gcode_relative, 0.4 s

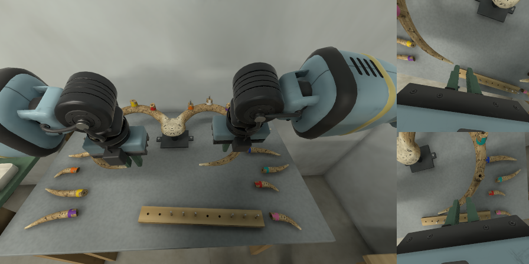R 471 -86 200, 28 2 -96, 5 -100 0, 17. L 433 167 187, 15 1 -99, 8 -100 0, 17. Base. Head 0 46. Camera 200 0 536, 70 0 -72, 0 -100 0

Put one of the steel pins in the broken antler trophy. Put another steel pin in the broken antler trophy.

T1 G91 G1 X-78.1 Y-10.7 Z-57.3 A0.0 B2.2 C-2.5 S16.6
T2 G91 G1 X-49.5 Y-58.3 Z-52.0 A0.4 B-2.5 C-3.6 S17.3
